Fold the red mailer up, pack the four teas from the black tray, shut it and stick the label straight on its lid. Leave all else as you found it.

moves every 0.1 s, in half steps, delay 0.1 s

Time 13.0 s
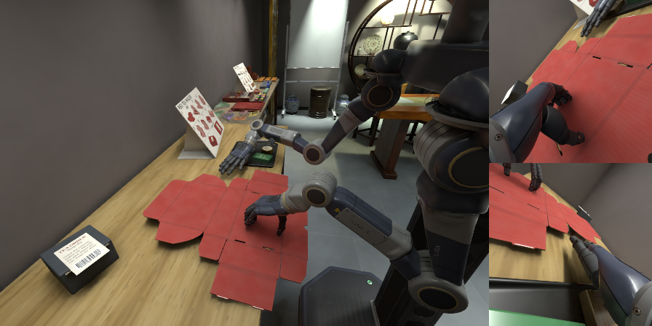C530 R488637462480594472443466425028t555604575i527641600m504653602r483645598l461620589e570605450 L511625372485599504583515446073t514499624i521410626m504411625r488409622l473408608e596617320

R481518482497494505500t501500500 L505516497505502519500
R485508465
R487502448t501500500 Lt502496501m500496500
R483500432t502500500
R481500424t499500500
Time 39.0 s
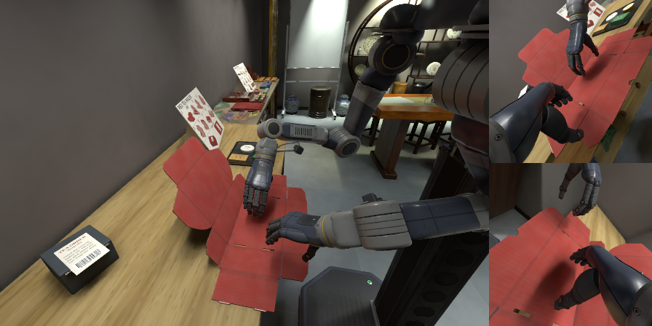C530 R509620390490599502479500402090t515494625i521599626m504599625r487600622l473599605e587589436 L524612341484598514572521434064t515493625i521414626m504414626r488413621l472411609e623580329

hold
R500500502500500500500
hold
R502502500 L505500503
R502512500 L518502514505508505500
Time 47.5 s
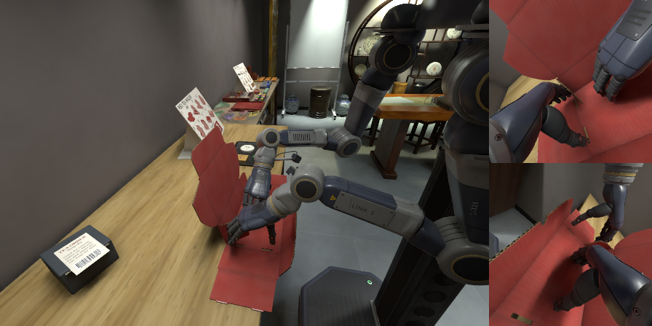C530 R508627389489599501479499402092t516492624i521600625m504598625r487600622l473599605e587589436 L501620357495600500598505483089t515505624i520401625m504402625r487401622l472401605e597590318

L499506529
L496502516t500495500i501506500m500505500r500504500l500504502
L492500492
L489498472500502498500t500489500i500512500m500512500r500511500l500510504
L485496465500506498500t500490500i500506500m500505500r500510500l500509503
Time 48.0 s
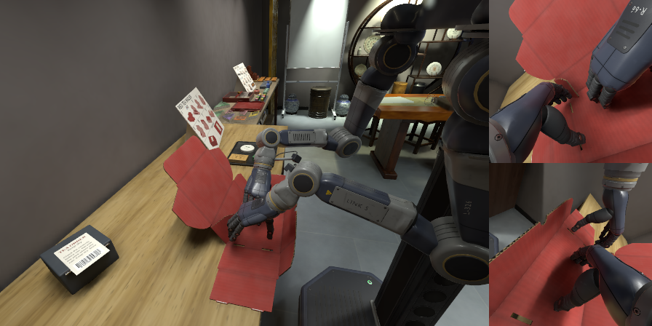C530 R508627389489599501479499402092t516492624i521600625m504598625r487600622l473599605e587589436 L500620359495600500599505484078t515500624i521407625m504407625r487405622l472405607e595590318

L481496464501510496500t500489500i500511500m500510500r500511500l500511502
L478498462501512494500t500496500i500506500m500505500r500505500l500504500
L481498464499516494500t500497500i500505500m500505500r500505500l500503499
L484492469499518494500t500497500i500503500m500505500r500504500l500503500
L494484468499526496500i500503500l500503500
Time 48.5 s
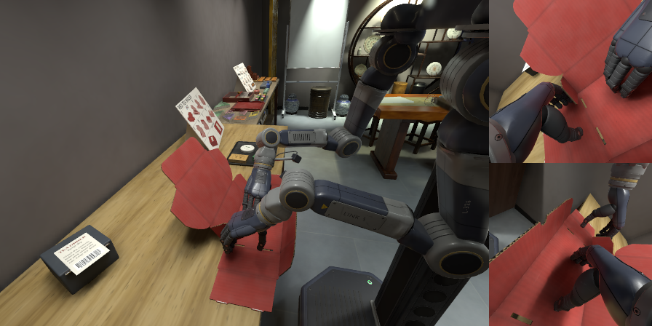C530 R508627389489599501479499402092t516492624i521600625m504598625r487600622l473599605e587589436 L496619349499600500596501473056t515489625i521419625m504418626r488418622l472417609e593591322

L502472465500538498500t500496500
L508462465498550500500t501491499i500505500m500503499r500503500l500502500
L507456471497558503500t500498500i500502500m500503500l500502500
L505458486495562505500t500492499i500505499m500504499
L503460505496562507500t500501500i500499500m500501500
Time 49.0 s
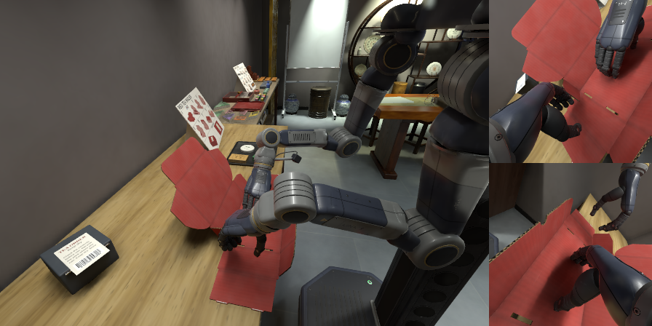C530 R508627389489599501479499402092t516492624i521600625m504598625r487600622l473599605e587589436 L497610340498600499576500435043t515482624i521424625m504424625r488423622l472421609e585592327

L501464514494558508500
L500468516493554506500
L499474515495546505500m500499500
L500480510497534505500
L499488506499520502500
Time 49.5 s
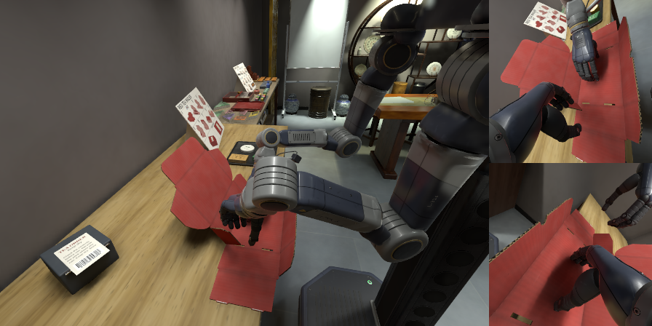C530 R508627389489599501479499402092t516492624i521600625m504598625r487600622l473599605e587589436 L497601344490599497534500406044t515482624i521423625m504424625r488423622l472421609e570591330

L499496502498508500500
hold
hold
hold
hold
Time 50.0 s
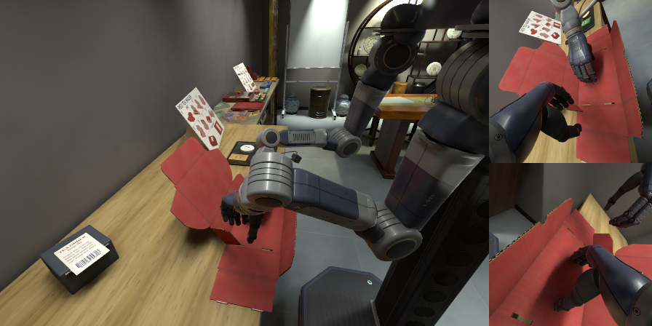C530 R508627389489599501479499402092t516492624i521600625m504598625r487600622l473599605e587589436 L497600344489599496531500405044t515483624i521423625m504424625r488423622l472421609e569590331

hold
hold
L498502500
hold
hold
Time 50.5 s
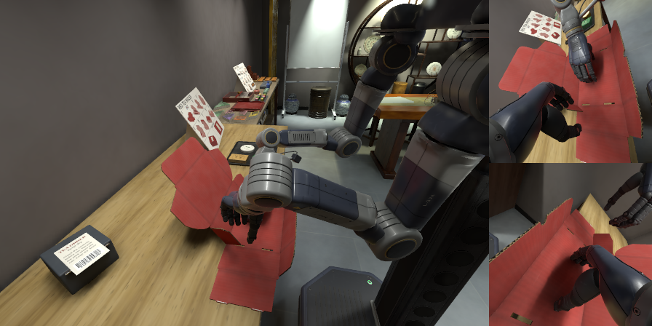C530 R508627389489599501479499402092t516492624i521600625m504598625r487600622l473599605e587589436 L497600344490599496531500405044t515483624i521423625m504424625r488423622l472421609e569590331

hold
L496500507500512502500t500497500i500501500r500502500l500502500
L489502515501524504500t500490499i500505500m500502500
L482504521499536506500t500496500i500502500m500501500
L479506524500544508500t500490498i500506499m500504499
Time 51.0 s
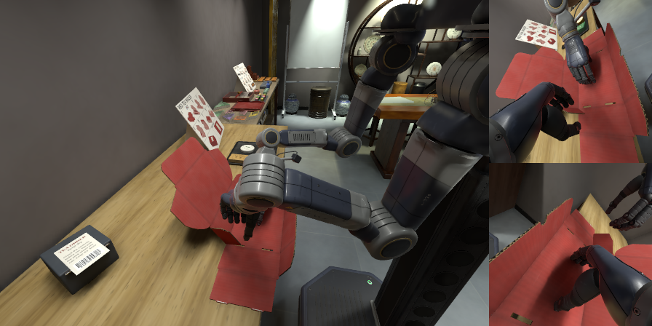C530 R508627389489599501479499402092t516492624i521600625m504598625r487600622l473599605e587589436 L495601347486599498515500401035t515476624i521427625m504425625r488425622l472423609e565589331

L479504524500548510500t500505501i500499500m500501500
L479504524500544510500t500500501i500503501m500503501r500505500l500504500
L484510518499534506500t500500501i500503501m500504501r500506500l500505500
L490516511499522504500t500496500i500505500m500505500r500506500l500505500
L497530505i500504500m500505500r500504500l500505500
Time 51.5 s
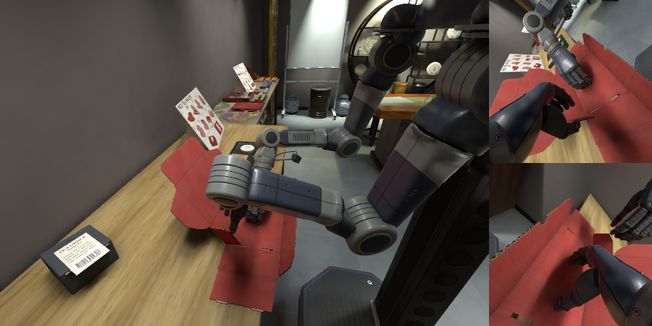C530 R508627389489599501479499402092t516492624i521600625m504598625r487600622l473599605e587589436 L490603352480598504481500402030t515475624i521431626m504429626r488430622l472427609e557587332

L499544502t500493499i500505499m500502500
L500552500500500500500t500499500i500501500m500502500
L500554500
L500548500
L500540500t500497500i500505500m500504500r500505500l501505500
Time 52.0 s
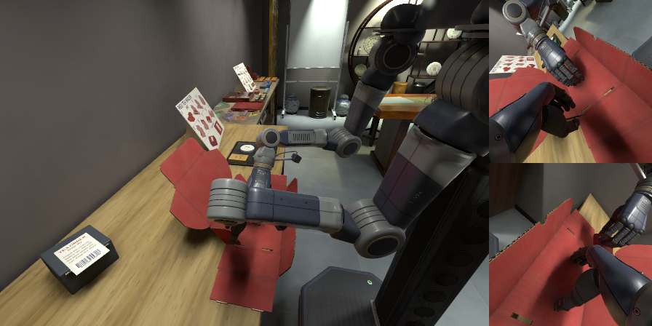C530 R508627389489599501479499402092t516492624i521600625m504598625r487600622l473599605e587589436 L490615352480598504478500402024t515472624i521434626m504433625r488433622l472431609e561588331

L500522500i500506500m500505500r500506500l501506500
L500508500t500496500i500506500m500505500r500506500l500505500
Lt500497500i500506500m500505500r500506500l500505500
L500500500t500497500i500506500m500505500r500506500l500505500
Lt500496500i500506500m500505500r500506500l500506500
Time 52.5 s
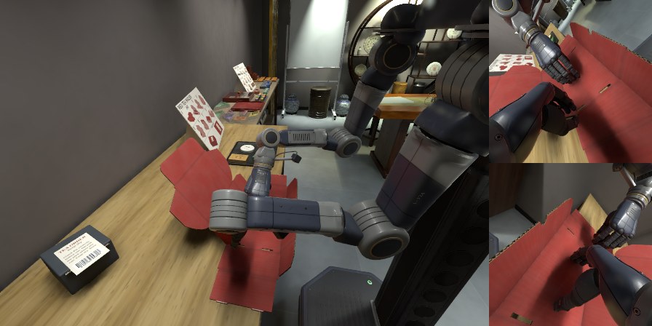C530 R508627389489599501479499402092t516492624i521600625m504598625r487600622l473599605e587589436 L490619352479598504478500402010t515467624i521443626m504441626r487442622l472440609e562589330

Lt500496500i500507500m500505500r500501499l500506500
Lt500501500m500505500l500505500
Lt500498499i500502499r500502499l500501500
Lt501484495i499507497m500503498r500502499l501503499
Lt503470488i499513493m500505496r501503499l501503499
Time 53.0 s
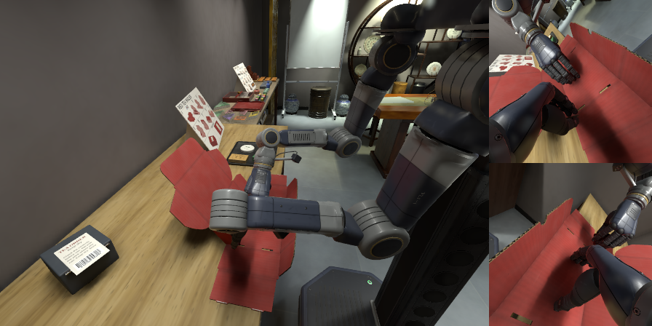C530 R508627389489599501479499402092t516492624i521600625m504598625r487600622l473599605e587589436 L490619353479598504478500402004t515467624i521450625m504447626r487443622l472444610e562589330

Lt505463482i498518491m501509494r501506498l501504499
L500502500t505466483m501510494
L504506501m500511494l501505498
L509510504i497518491m500510495
L514514507r501506498
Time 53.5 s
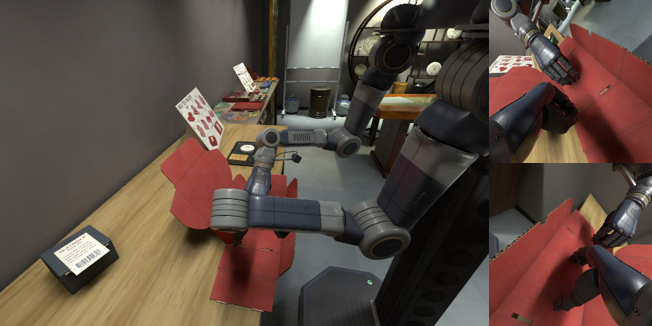C530 R508627389489599501479499402092t515493624i521600625m504598625r487600622l473599605e587589436 L490619353479598505478500403000t515463624i522452625m504447624r488445621l472445609e563589330

L514518507i497518490m501509496l501503499
L514522505
L511524503
L509524504i497520490m500506497r500503499l499501500
L509524502
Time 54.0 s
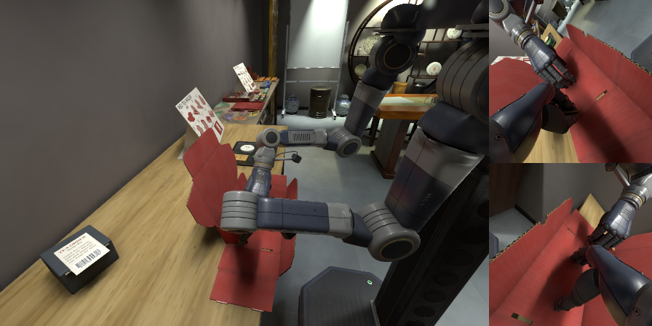C530 R508627389488599501479499402092t515493624i520600625m504598625r487600622l473599605e587589436 L494623355478597505478500402000t515462623i522450625m505449623r488448621l473447608e568590330

L504524501
L500526500i497522488
L498526499
L498524499i498520489l500501500
Lt504467482i498519490m500506497
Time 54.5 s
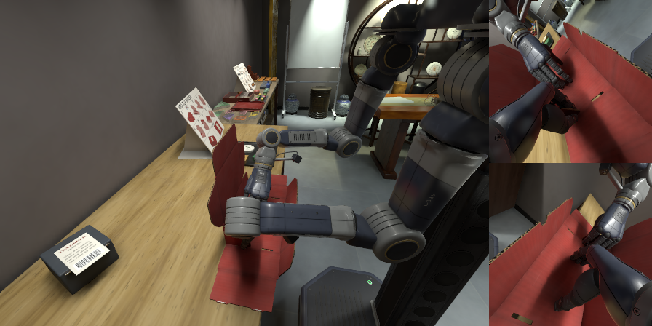C530 R508627389488599502479499402092t515493624i520600625m503599625r487600622l473599605e587589436 L495626356478597505478500402000t516462623i521450625m504449623r488448620l472448609e569590330

hold
hold
hold
hold
L495514497
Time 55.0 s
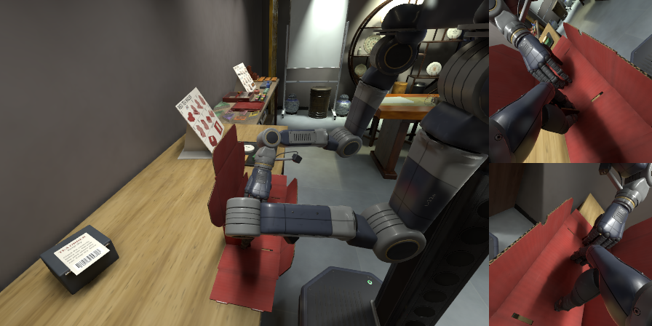C530 R508627389488599502479499402091t515493624i520600625m503599625r487600622l473599605e587589436 L495626356478598505478500402000t515462623i520450625m504449623r488448620l472448609e569590330

L495504497
L491492496
L488484495
L484480492
L481478488t504469484m501508496r500505498l502503499
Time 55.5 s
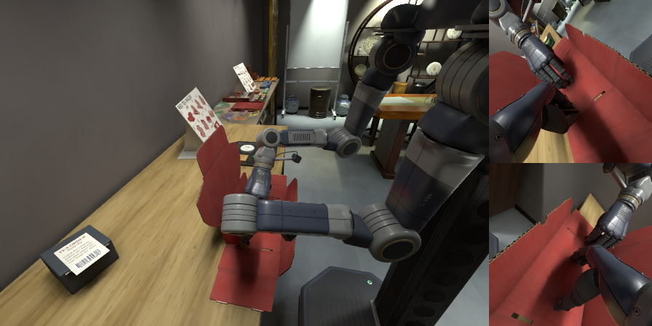C530 R508627389489599501479499402092t515493624i520600625m504599625r487600622l473599605e587589436 L494624355480598505478500403000t515461623i520449625m504448624r488447621l471447609e568590330

L476480487
L476482485t503476489i499515493m501507496r501505498l502503499
L483486488t501491497i500505498m500503499r501502499l500502499
L490492492t501499500i499498501m499499500r501501499l499501499
Lt501500499i498496501m499498500r500500499l499499500
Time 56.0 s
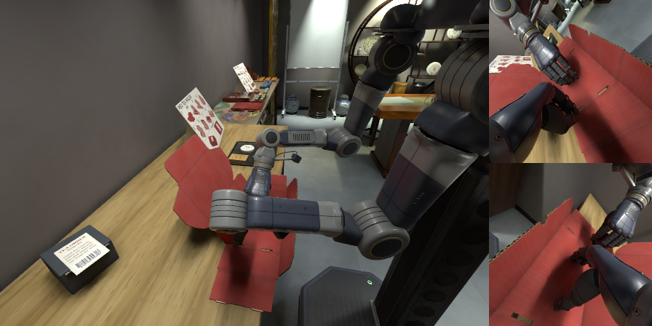C530 R508627389489599502479499402092t516493624i520600625m504599625r487600622l473599605e587589436 L490620353481598504477500403000t514464624i522451625m504447625r488443623l472444610e562589330

Lt501501499i500495500m500497499r500498499l500498500
Lt501502499i499494500m500496499r500497499l500498500
Lt501503500i499491500m500495500r500496499l500495499
Lt501503501i500493500
Lt500501501m500498501r500499500l501496499
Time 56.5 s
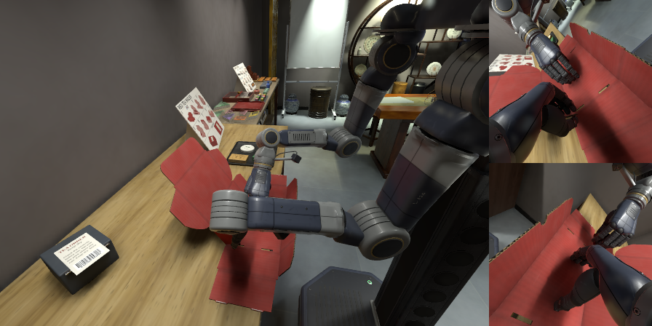C530 R508627389489599501479499402092t516493624i520600625m504598625r487600622l473599605e587589436 L490619352480598504478500402011t515467623i520442625m504440624r488439621l471439609e563589330

L497498503t500499501
L495496503t500496500i500504500m500503500r500504500l501505500
L496496501t500495500m500505500r500505500l500504500
Lt500495500i500505500m500505500r500505500l500505500
L500500500t500500501i500505500m500505500r500501500l500505500
